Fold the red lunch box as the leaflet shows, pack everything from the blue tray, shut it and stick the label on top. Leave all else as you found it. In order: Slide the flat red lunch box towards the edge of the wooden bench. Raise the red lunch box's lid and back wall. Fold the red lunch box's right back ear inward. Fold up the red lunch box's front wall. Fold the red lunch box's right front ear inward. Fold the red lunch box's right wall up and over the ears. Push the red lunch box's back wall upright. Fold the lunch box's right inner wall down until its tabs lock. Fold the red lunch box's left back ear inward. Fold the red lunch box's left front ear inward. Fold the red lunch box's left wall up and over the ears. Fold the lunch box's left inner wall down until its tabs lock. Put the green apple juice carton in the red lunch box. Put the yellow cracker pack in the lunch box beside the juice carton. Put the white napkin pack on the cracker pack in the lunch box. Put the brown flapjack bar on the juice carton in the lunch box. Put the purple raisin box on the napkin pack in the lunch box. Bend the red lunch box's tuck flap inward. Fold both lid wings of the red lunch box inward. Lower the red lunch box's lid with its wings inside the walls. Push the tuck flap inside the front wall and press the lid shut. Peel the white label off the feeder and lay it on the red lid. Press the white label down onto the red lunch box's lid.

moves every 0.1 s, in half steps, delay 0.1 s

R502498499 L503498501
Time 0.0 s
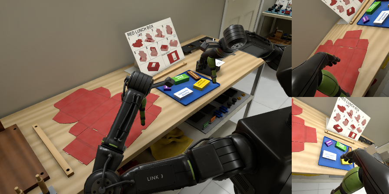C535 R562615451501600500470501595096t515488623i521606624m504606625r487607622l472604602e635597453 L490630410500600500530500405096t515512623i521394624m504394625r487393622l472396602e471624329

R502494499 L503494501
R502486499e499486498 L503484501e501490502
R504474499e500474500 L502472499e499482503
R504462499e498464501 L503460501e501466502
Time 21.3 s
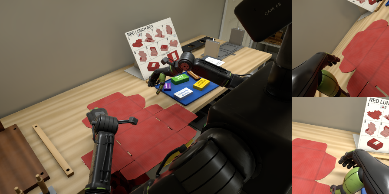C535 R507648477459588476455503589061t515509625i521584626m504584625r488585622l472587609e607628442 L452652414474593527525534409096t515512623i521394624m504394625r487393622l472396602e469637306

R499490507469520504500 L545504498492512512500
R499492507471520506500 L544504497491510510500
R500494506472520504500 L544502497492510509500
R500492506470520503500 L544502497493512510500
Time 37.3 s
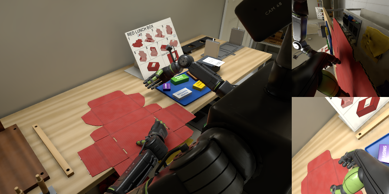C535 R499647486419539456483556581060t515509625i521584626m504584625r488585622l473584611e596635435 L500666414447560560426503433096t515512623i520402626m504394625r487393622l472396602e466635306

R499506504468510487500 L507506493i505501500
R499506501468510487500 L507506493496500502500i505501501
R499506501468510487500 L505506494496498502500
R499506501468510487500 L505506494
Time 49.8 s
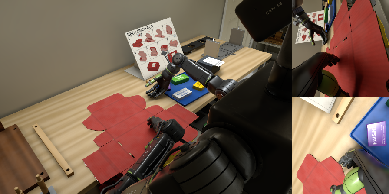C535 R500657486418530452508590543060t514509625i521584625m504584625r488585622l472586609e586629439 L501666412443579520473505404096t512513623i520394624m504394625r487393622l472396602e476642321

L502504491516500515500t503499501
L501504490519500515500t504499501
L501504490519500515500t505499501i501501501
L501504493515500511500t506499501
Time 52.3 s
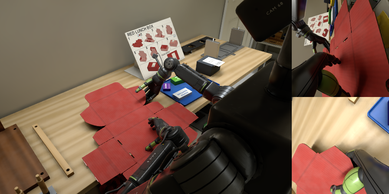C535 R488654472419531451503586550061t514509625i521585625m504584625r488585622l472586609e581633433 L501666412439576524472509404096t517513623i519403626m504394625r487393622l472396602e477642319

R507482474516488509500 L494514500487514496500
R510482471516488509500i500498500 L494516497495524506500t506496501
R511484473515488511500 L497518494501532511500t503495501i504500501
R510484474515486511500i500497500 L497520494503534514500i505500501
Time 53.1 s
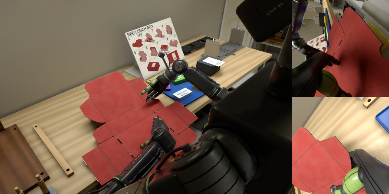C535 R493647462424533444479569569061t514509625i521586625m504584625r488585622l473587609e594640429 L501665413444567549436503423096t520514622i515404626m504394625r487393622l472396602e465633313

R511484470516488509500 L494524495502536515500t499493502i510501501
R514486467519484512500i500496501l499499501 L494524495499524510500t500493502i511501501
R518488462521480516500i500495501 L497522494496512504500t499493502i512500501
R520486464524480519500l497499500
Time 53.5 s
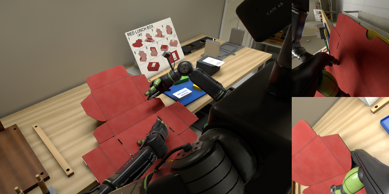C535 R497644456427534440464556575061t514509625i521586626m504585625r488585622l475588609e600643427 L500665413449561561424501435096t516512623i516403626m504394625r487393622l472396602e461629310

R522488464525480520500i500494500 Li512499500
R524490465525478520500 Li513498499
R525494466524478519500 Lt501498501i514498499
R527496468522478520500l498499501 Li514500500
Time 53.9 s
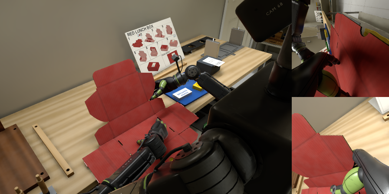C535 R501642450431535437448537577061t514509625i521584626m504585625r488585622l472587609e606645424 L500666414450561561423501436096t515509624i517402626m504394625r487393622l472396602e461629309

R527498468522478520500 Lt501500500i515501501
R527498468525476520500i499496499l500499500 Lt500501499i515502501
R527500468525476520500l501500500 Lt500502499i515502501
R530506465525478520500 Lt500503499
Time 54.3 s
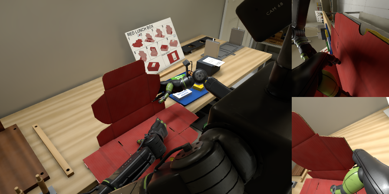C535 R508642444436536432432514572061t514509625i521584625m504585625r488585622l471586610e614647420 L500665414450561562423502436095t516508624i520404626m504394625r487393622l472396602e461629309

R534510463524480522500 Lt500503499i514501500
R535514462524480522500m500498500 Li515499499
R537520463525478523500 L502522491i515498499
R535524464525478523500 Li514498499
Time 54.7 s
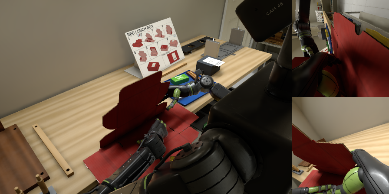C535 R516645436440538429421487560060t514509625i520583625m504585625r488586622l472587610e622650412 L500665414450561562424502436096t516512623i522402626m504394625r487393622l472396602e461629309

R533530470524480522500
R526526478516486518500 Li513499499
R518520484510490512500i501500501
R511514491507494507500i501502501
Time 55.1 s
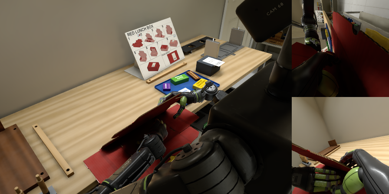C535 R522650430443540428418468548059t514509625i521581625m504584625r488586622l472587610e624652405 L499665414450561562424502436096t516512623i522402626m504394625r487393622l472396602e461629309

R507510493504496501500i500503500r500498499 Li512500500
R504508496
R500502500497500497500 Li512501500
R486484512490508491500 Li511501500
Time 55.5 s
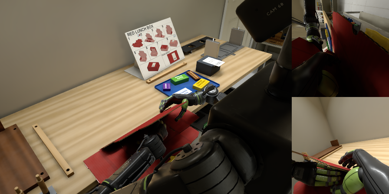C535 R523652429443540428418467546060t514509625i521584625m504584625r488586621l472587610e624652405 L499665414450561562424502436096t516512623i522402626m504394625r487393622l472396602e461629309

R474468525482514481500r499498500 Li511502500
R468464533478518477500m500501500r499498501
R463468534475520477500
R463474534475520477500 Li511502501
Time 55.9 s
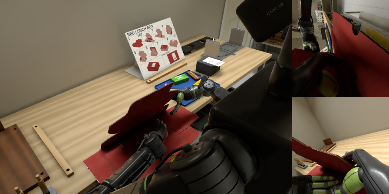C535 R517646435441539429420485558060t514509625i521584625m504584625r487585621l472587610e623650411 L500665414450561562424502436096t516512623i522402626m504394625r487393622l472396602e461629309

R465478533478518477500 Li510503501
R467484530476520478500r501499500
R469490528476522478500r501500500 Li510504500
R470494527476522478500r500501500 Li510502500
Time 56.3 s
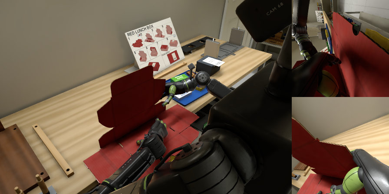C535 R509642442437536431429510570061t514509625i521584625m504585625r487584622l472587610e618647419 L500665414450561562423502436096t516512623i521403626m504394625r487393622l472396602e461629309

R470496524476520478500r500501500
R471500525476520478500e462494514
R473502527478522480500
R474504528476522481500 Li509503501
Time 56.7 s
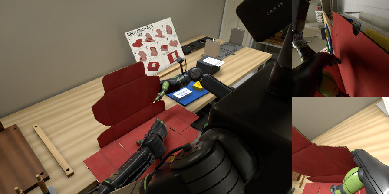C535 R503642448433535435444533576061t514509625i521584625m504585625r487584622l472587610e611645424 L500665414450561562423502436096t516512623i521403626m504394625r487393622l472396602e461629309

R477504525476520481500
R485502516487512488500
R495498506496504496500
hold
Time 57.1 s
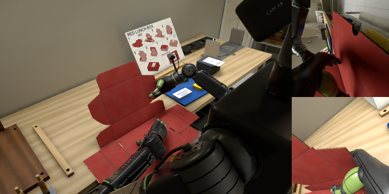C535 R498643453429534438457549576061t514509625i521584625m504585625r488584622l472587610e604643427 L500666414450561562423502436096t516512623i521403626m504394625r487393622l472396602e461629309

R503498500
hold
Li510502500
hold
R501500501
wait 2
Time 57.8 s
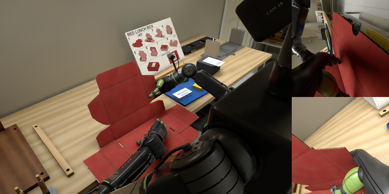C535 R499643453429534438457549576061t514509625i521584625m504585625r488584622l472587610e604643427 L500666414450561562423502436096t516512623i521403626m504394625r487393622l472396602e461629309

hold
Li509503501
hold
Li509504501
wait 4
Li510503501
Rt501498500i500502500m500501500r500502500l500501500
R521502516t501495500i500505500m500505500r500505500l501503499
R549506544499502499500r500505500l501503499
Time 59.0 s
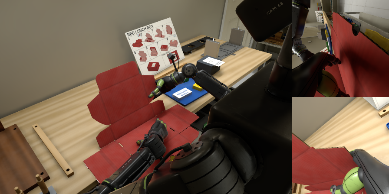C535 R499643453429534438457549576062t515508625i521585625m504585625r487585622l472588610e605643427 L500666414450561562423502436096t516512623i521403627m504394625r487393622l472396602e461629309

R564510564503500500500m500503500l500503499 Li510502500
R561516569510496504500l500501500
R544520559519494506500l500501500 Li510501500
R522522544526492510500l500501500
